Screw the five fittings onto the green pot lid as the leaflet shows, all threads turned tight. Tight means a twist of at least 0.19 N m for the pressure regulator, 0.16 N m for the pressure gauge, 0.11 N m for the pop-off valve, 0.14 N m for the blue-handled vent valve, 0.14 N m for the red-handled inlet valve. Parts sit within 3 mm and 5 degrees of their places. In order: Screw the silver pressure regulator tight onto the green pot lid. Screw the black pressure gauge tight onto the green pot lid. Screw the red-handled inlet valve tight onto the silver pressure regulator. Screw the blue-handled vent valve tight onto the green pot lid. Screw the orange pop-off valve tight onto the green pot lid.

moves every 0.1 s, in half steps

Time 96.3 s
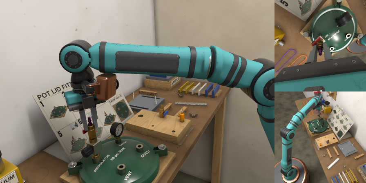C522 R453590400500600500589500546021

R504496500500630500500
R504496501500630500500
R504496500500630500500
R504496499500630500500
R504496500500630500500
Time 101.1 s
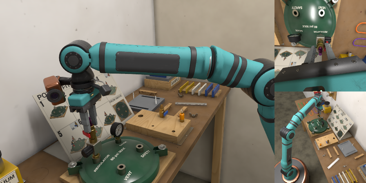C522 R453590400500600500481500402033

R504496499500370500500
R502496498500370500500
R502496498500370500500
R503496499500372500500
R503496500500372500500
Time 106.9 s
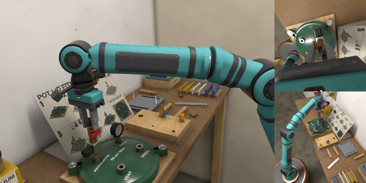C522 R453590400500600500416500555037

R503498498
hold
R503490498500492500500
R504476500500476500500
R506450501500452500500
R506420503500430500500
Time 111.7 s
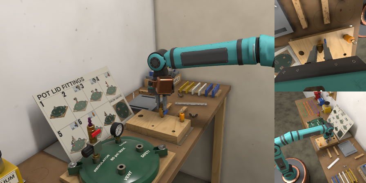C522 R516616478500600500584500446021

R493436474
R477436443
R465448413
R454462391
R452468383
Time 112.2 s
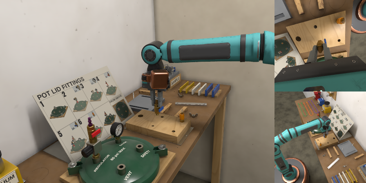C522 R510606464500600501584500446021

R451472381
R451476380
R451480380
R451482380
R449482379
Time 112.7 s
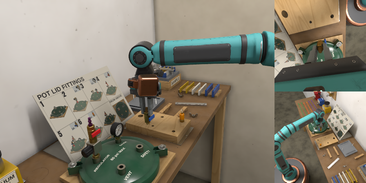C522 R499601438500600501584500446021

R449482379
R449482379
R451482380
R450484381
R450484381
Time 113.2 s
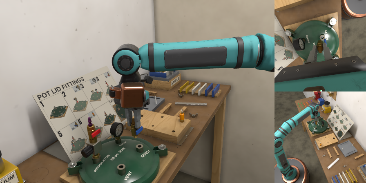C522 R486597409500600501584500446021

R449488379
R451496383
R460514401
R470532426
R486538459
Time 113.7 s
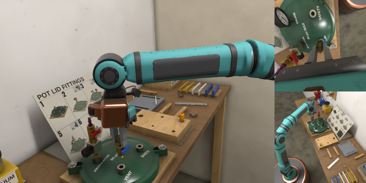C522 R476600387500600501584500446021

R495534482
hold
hold
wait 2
R502500499
R502504499
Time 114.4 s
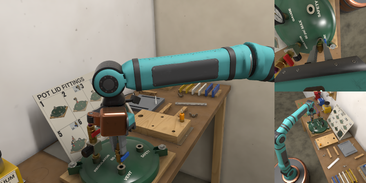C522 R476604386500600500584500446021

R502508499
R504510499
R504510499
R504508499
R502508499
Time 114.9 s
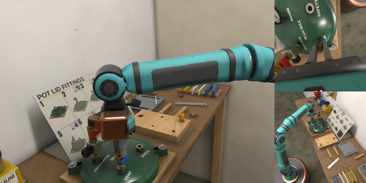C522 R476607386500600500584500446021

R502508499
R502508499
R503508501
R503510501
R503512501
R503496501
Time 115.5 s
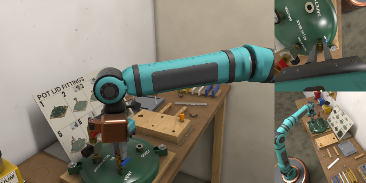C522 R475609385500600500584500446021

hold
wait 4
R503496501500542500500
R503496501500584500500
R503496500500614500500
R503496500500620500500
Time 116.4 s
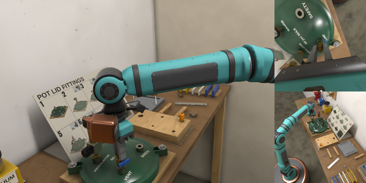C522 R475609385500600500557500418021

R503496499500622500500
R502496501500624500500
R502498500500624500500
R502498500500622500500
R502498502500622500500
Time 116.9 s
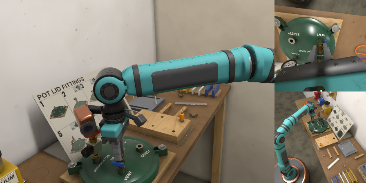C522 R476609385500600500467500406021

R503498501500622500500
R503498501500624500500
R503498500500624500500
R504498501500622500500
R504498502500622500500
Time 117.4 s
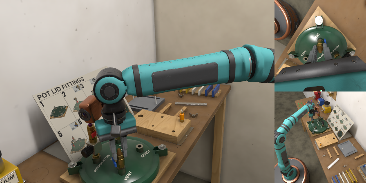C522 R475609385500600500407500463021

R504498501500622500500
R504498500500624500500
R504498502500624500500
R504498501500622500500
R503498501500622500500
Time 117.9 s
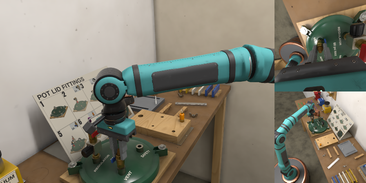C522 R475609385500600500421500561021

R504498502500616500500
R504498501500582500500
hold
hold
hold
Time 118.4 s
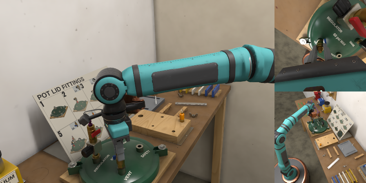C522 R475609385500600500463500593021

hold
R503496499
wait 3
R504496500500494500512
R504496500500482500500
R504498500500446500500
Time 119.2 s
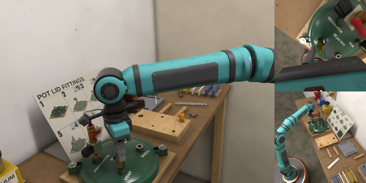C522 R476609385500600500457500590033

R503498499500408500500
R503498499500382500500
R503498500500374500500
R503498500500372500500
R503496501500372500500
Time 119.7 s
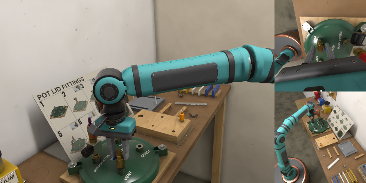C522 R476609385501600500405501532033

R502496499500372500500
R504496500500372502500
R504498498500370502500
R504496499499370502500
R503496499500372500500
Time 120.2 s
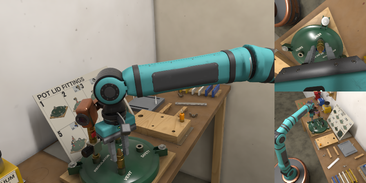C522 R476609385500600501428501430033

R502498501500372500500
R503498500500372500500
R503498501498372501500
R502496499498372501500
R502496500500370500500
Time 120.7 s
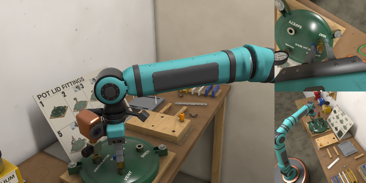C522 R476609385500600500519500402033

R502498498500370498500
R503498499501370498500
R503498499500372500500
R503496500500372500500
R503496500500372500500
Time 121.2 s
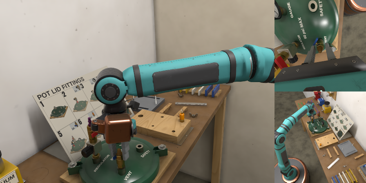C522 R476609385499600500593501463033

R502496499499372498500
R502498499499372498500
R504498500500370500500
R504498499500370500500
R504496499500378500500
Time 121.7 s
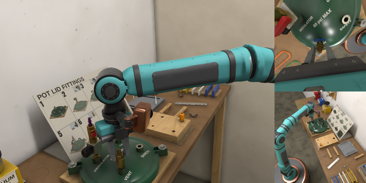C522 R476609385500600500587501550033

R503496499500416500500
hold
R503498500501488502500
R502498499503498500467
hold
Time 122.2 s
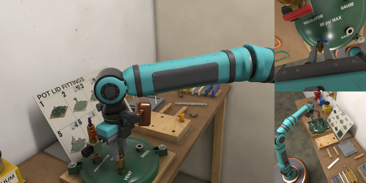C522 R475609385500600500562500578021

hold
hold
R503496500500508500500
R503496500500546500500
R503496500500588500500
R503496500500618500500
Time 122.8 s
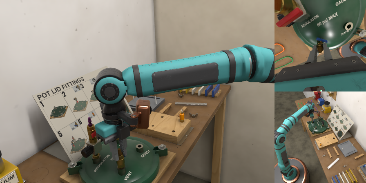C522 R475609385500600500579500561021

R503496500500628500500
R504496500500630500500
R504496499500630500500
R504496500500630500500
R504496499500630500500
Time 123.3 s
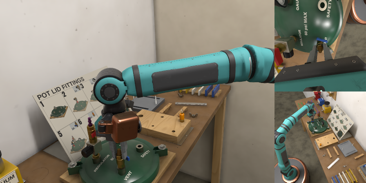C522 R475609385500600500597500476021

R504496500500630500500
R504498500500630500500
R503498500500630500500
R504498501500630500500
R504498500500630500500
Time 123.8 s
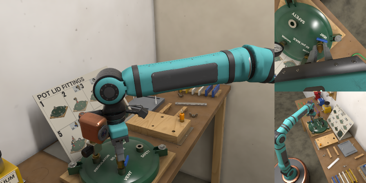C522 R475609385500600500522500403021

R504498499500630500500
R504498500500630500500
R504498499500630500500
R504498498500630500500
R504498499500630500500
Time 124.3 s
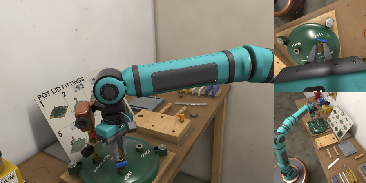C522 R475609385500600500430500429021

R504498499500630500500
R503498499500630500500
R504498500500630500500
R504498499500630500500
R504498500500630500500
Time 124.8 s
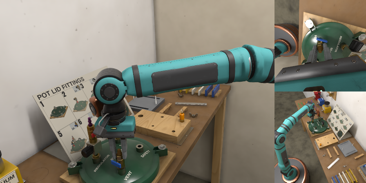C522 R475609385500600500401500511021

R504498499500630500500
R504498498500630500500
R504498499500624500500
R503498500500586500500
hold
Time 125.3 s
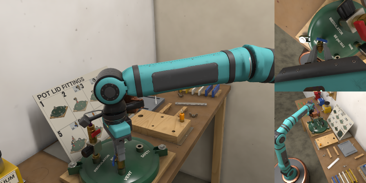C522 R475609385500600500459500591021

R503496499500512500500
hold
hold
R503496499500494500512
R504496500500482500500
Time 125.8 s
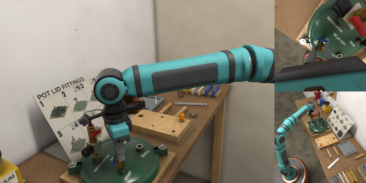C522 R475609385500600500463500593033

R504498500500446500500
R503498499500408500500
R503498499500382500500
R503498500500374500500
R503496500500372500500
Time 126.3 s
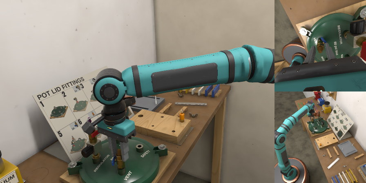C522 R476609385501600500414501550033

R503496501501372502500
R502496499501370502500
R504498500500370502500
R502498498500370500500
R502498499500372500500
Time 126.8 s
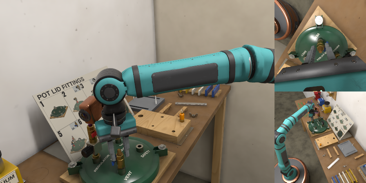C522 R476609385500600500407501463033

R503496499500372500500
R504496501499372502500
R503496500498372501500
R503498501500372500500
R502498499499372498500
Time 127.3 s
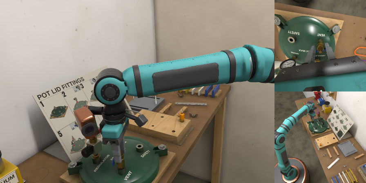C522 R476609385500600501490501401033

R502498500500370498500
R502496500498370500500
R502496499500372500500
R503496499500372500500
R503498500500372500500
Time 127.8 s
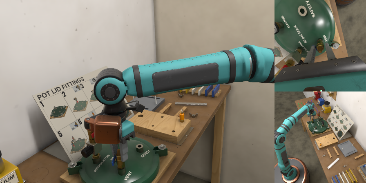C522 R476609385500600501578501437033

R503498500500370500500
R504498500500372500500
R504496499500372500500
R502496498500372498500
R502496498500370498500
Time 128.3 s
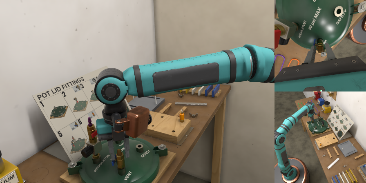C522 R476609385499600500595501531033

R503498499500378500500
R503498499500416500500
R503496500501458501500
hold
R503498500500498500467
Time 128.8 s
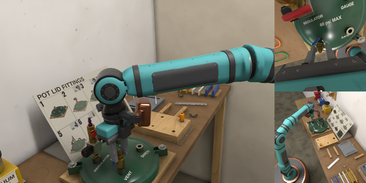C522 R475609385500600500562500578033

hold
R503498500
hold
hold
hold
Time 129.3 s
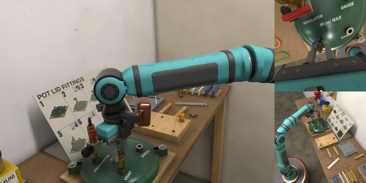C522 R475609385500600499562501578021

hold
hold
R503496500500508500500
R503496500500544500500
R503496500500588500500
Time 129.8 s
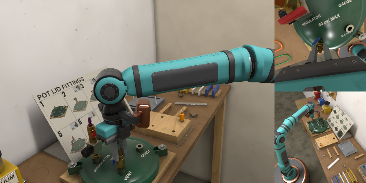C522 R475609385500600499573500568021

R503496500500618500500
R503496500500628500500
R503496499500630500500
R504496499500630500500
R504496500500630500500
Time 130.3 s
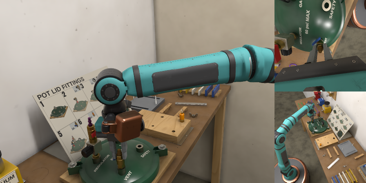C522 R475609385499600500597500477021

R504496500500630500500
R504496501500630500500
R504496500500630500500
R504498499500630500500
R504498501500630500500
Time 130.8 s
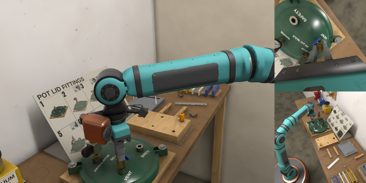C522 R475609385499600500542500409021

R504498500500630500500
R504498499500630500500
R504498500500630500500
R504498499500630500500
R504498499500630500500
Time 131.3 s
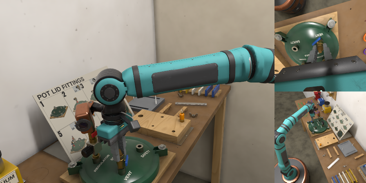C522 R475609385500600500446500416021

R504498500500630500500
R504498499500630500500
R503498500500632500500
R504498500500632500500
R504498499500630500500
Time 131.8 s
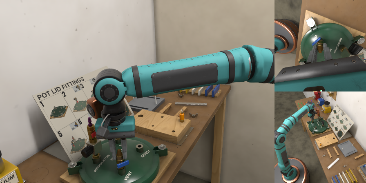C522 R475609385500600500401500512021

R504498500500630500500
R504498499500630500500
R504498498500630500500
R504498499500622500500
R503498500500586500500
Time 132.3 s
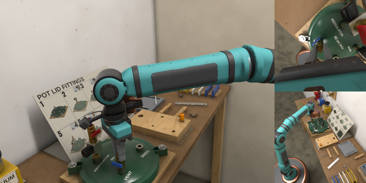C522 R475609385500600500454500589021

hold
hold
hold
hold
R503496499500494500512
R503496499500482500500
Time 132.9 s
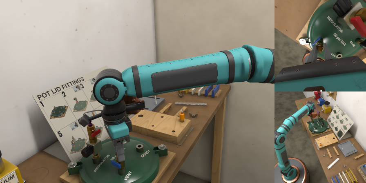C522 R475609385501600500463501593029

R503496499500446500500
R504498500499408502500
R503498499499382502500
R503498500499374502500
R503496500501372501500
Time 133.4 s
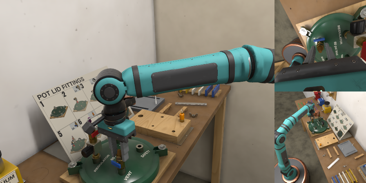C522 R475609385501600499413501550033

R504496500501372502500
R504496499501372502500
R504498499500372500500
R502498500500370500500
R502498501500370500500
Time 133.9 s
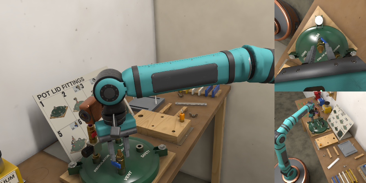C522 R476609385501600500411501455033

R503496499499370502500
R503496500499372502500
R503496500498372501500
R502498499500372500500
R502498499500372500500
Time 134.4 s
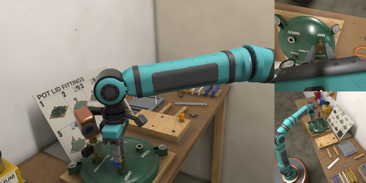C522 R476609386500600500490500401033

R502498498500372500500
R504496500500372500500
R504496499500370500500
R503496499500370500500
R501498498500370500500
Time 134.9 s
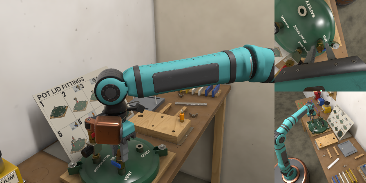C522 R476609385499600500571501430033

R502498499499372498500
R503498501499372498500
R502496499500372500500
R502496500500372500500
R504496499502372500500
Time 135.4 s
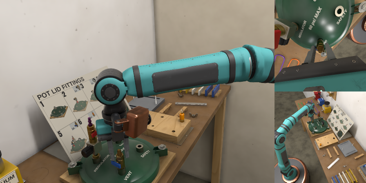C522 R475609385499600499595501531033

R503498499502378501500
R503498499500414500500
hold
hold
R504496499502498499467
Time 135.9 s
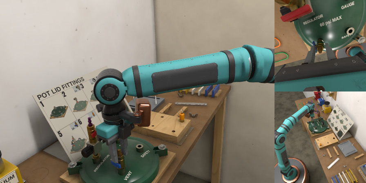C522 R475609385500600499562501578033

hold
hold
hold
R503498500501508502500
R503498500501544502500
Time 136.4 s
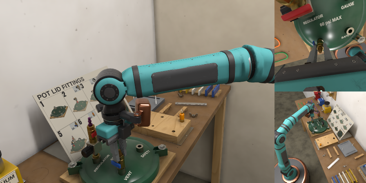C522 R475609385500600500563500578021

R503498500500584500500
R503498500500612500500
R503498500500622500500
R503498499500624500500
R504498499500624500500
